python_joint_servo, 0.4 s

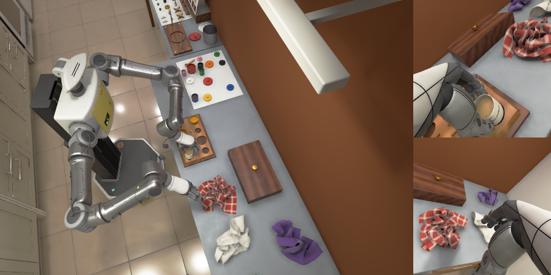R joints 46 93 -25 102 -102 78 -141, 577 -458 1116, 0 0 -100, 97 -26 0, 104, tips 9 -10 133, 25 112 135, 7 113 135, -11 113 131. L joints 78 15 -65 90 -139 87 -94, 571 -173 912, -1 -13 -99, -100 4 0, 40, tips 14 -21 134, 26 -78 135, 7 -77 135, -11 -46 60. Torso joints 692. Base. Camera 723 -833 2366, -3 46 -89, 100 1 -3
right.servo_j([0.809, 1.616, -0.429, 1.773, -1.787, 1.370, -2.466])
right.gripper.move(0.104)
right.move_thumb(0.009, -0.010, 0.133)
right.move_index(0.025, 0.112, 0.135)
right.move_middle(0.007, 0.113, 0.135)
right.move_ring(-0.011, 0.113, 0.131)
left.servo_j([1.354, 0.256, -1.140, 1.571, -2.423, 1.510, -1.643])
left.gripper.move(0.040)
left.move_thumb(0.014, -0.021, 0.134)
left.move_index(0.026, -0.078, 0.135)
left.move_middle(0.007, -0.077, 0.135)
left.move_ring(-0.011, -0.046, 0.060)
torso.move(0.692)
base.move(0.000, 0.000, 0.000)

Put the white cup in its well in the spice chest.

right.servo_j([0.810, 1.615, -0.429, 1.773, -1.787, 1.371, -2.465])
left.servo_j([1.406, 0.186, -1.189, 1.479, -2.415, 1.574, -1.688])
left.gripper.move(0.025)
left.move_thumb(0.014, -0.038, 0.131)
left.move_index(0.025, -0.070, 0.133)
left.move_middle(0.007, -0.069, 0.133)
left.move_ring(-0.011, -0.045, 0.061)
